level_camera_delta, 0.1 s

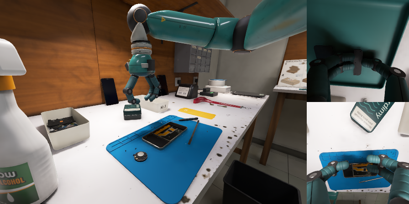R -32 94 365, 1 100 2, 66 -3 75, 35, tips 0 -27 129, 12 26 130, -12 26 130. L -514 179 296, -3 100 -1, 73 3 68, 13, tips 0 16 129, 12 -14 130, -12 -14 130. Base. Head -34 14. Camera 933, 0 25 97, 100 0 0

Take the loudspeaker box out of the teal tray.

R500500500500500500501t500500500i500501500m500501500 L500500500500500500487t500498499i500502500m500502499 B500500500
